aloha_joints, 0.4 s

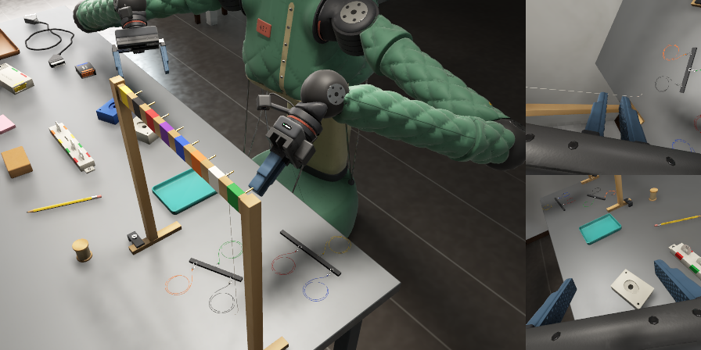R joints 61 57 -45 141 -105 63 20, 586 -102 956, 45 68 -58, 85 -53 4, 110. L joints 60 72 -37 115 -121 67 -45, 802 489 1039, 85 -5 -52, -52 -14 -84, 18. Torso joints 451. Camera 1305 927 1658, -57 -48 -66, -64 77 -1
[1.049, 1.261, -0.640, 2.008, -2.113, 1.163, -0.791, 0.16, 1.064, 0.994, -0.786, 2.456, -1.839, 1.102, 0.354, 1.00, 0.451]

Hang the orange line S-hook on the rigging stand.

[1.069, 1.227, -0.721, 2.026, -2.146, 1.245, -1.026, 0.16, 1.064, 0.994, -0.786, 2.456, -1.839, 1.102, 0.354, 1.00, 0.451]
